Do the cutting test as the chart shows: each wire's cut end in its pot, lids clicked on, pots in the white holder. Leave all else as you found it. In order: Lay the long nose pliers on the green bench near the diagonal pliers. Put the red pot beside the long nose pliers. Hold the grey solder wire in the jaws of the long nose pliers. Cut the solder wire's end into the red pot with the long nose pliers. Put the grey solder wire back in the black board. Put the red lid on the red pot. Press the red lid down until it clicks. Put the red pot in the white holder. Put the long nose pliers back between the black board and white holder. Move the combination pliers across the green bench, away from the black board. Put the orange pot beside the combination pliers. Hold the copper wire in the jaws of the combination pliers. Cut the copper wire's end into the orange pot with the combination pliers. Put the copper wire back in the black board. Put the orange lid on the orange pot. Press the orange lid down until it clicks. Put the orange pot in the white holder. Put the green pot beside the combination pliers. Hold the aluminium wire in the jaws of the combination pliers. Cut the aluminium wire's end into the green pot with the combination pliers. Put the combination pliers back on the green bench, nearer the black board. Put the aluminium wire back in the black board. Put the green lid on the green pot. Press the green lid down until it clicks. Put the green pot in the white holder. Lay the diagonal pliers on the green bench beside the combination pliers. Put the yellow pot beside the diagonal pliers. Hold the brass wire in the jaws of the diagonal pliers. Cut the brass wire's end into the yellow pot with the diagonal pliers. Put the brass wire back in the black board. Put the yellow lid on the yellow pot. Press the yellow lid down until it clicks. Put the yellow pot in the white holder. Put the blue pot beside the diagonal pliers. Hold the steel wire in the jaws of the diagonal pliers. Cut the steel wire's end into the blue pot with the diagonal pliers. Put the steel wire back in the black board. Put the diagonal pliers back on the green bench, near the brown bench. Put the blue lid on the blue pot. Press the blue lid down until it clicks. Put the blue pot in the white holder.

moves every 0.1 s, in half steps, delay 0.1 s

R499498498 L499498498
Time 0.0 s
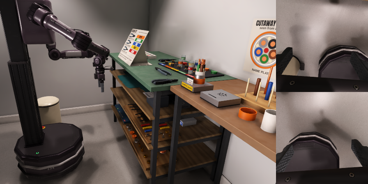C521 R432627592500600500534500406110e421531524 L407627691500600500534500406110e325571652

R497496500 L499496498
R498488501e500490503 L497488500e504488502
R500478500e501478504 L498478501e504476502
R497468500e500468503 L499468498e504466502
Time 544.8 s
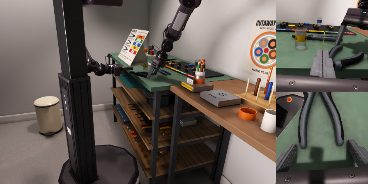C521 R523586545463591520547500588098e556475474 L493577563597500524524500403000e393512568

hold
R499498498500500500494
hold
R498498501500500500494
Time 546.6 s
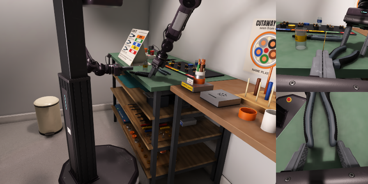C521 R523586545463591520547500588055e556476473 L493577563597500524524500403000e393512568

L499498498500500500500
hold
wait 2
R498474501 L499472498
R498446501e514470488 L499446498
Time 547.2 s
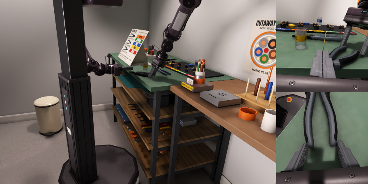C521 R523585545463591520547500588055e556475473 L493577563597500524524500403000e393512568

R497432500e517462486 L497432500e475478553
R496426501 L497426500
R501424504 L503424503
R508430509 L509430508
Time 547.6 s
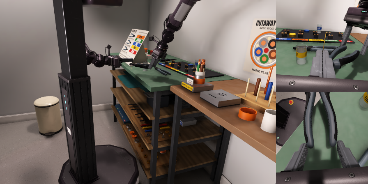C521 R523570546463591520547500588055e559468470 L493562563597501524524500403000e387508579

R522442523 L524442522
R537458537 L538458535
R546478547 L548476546
R549494550 L550492549
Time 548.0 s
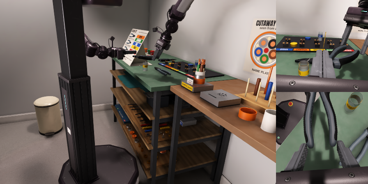C521 R529559551463591520547500588055e561463470 L499551569597501524524500403000e385504587

R550498552 L552498551
R550498549 L552496548e532504522
R546498547 L549496545e532504522
R541500541 L544498542
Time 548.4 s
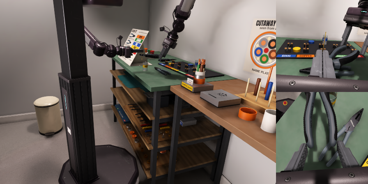C521 R541558563462591520547500588055e560462481 L511550580597500524524500403000e391504592

R524498524 L527498525
R507498508
hold
hold
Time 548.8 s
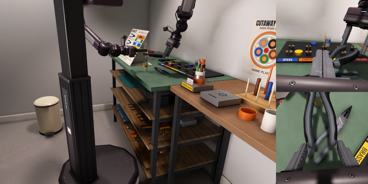C521 R546558568463591520547500588055e559462488 L516550585597500524524500403000e394505594

R496528498 L497526497
R497554500e487522522 L499552498
R497558500e487524525 L499556498
R499546498 L500546497
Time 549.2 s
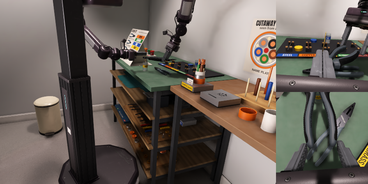C521 R546566568463591520547500588055e558464490 L516558585597500524524500403000e396507591

R497526497 L499526496
L497506497
R496498498
R497498500
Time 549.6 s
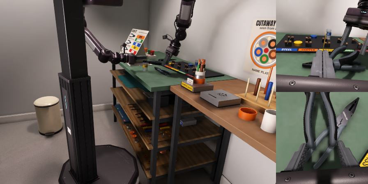C521 R546571568463591520547500588055e557467492 L516563585597500524524500403000e398509587

R497498500500500500492
hold
R499498498
hold
hold
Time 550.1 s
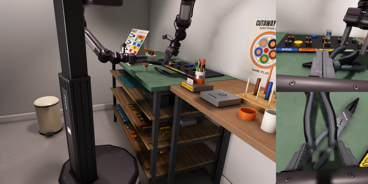C521 R546571568463591520547500588055e557467492 L516563585597500524524500403000e398509587

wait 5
L499498498500500500513
hold
hold
hold
hold
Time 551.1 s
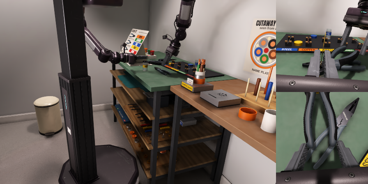C521 R546571568463591520547500588055e556467492 L516563585597500524524500403013e398509588

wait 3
L499500498500500500540
L499500498500500500540
L499498498500500500540
L499498498500500500540
L499498498500500500540
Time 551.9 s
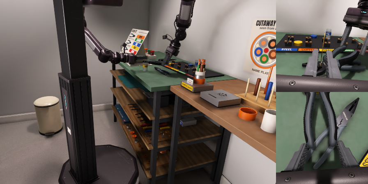C521 R546571568463591520547500588055e556467492 L516563585597500524524500403017e398509587

L497500500500500500540
L497500500502500499539
hold
L499498498500500500500
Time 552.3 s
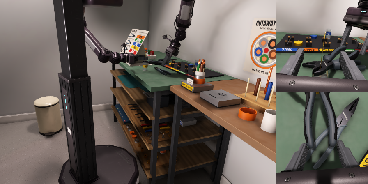C521 R546571568463591520547500588055e556467492 L516563585597500524524500403074e398509587

hold
L499498498
hold
L500496497500506506500
L500494497498518513500
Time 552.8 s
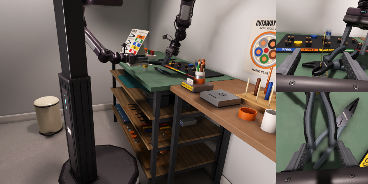C521 R546571568463591520547500588055e556467492 L516563585597500524524500403077e398509587

L500492497496528520500
L499490496498530523500
R497498500500500500492 L498488494500530521500
L498486494500530521500
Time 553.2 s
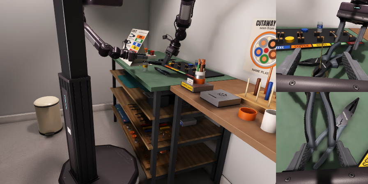C521 R546571568463591520547500588052e556467492 L516561585599514507507500400077e395501600

L499484496501530523500
L497482497504530523500
L497480497504528523500
L495480497503528521500
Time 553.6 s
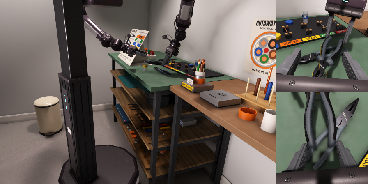C521 R546571568463591520547500588052e556467492 L516558584594530485484501401077e393490613

L496480498505530522500e517454541
L497480497507530520500
L502480496508526522500
L508482493511522525500
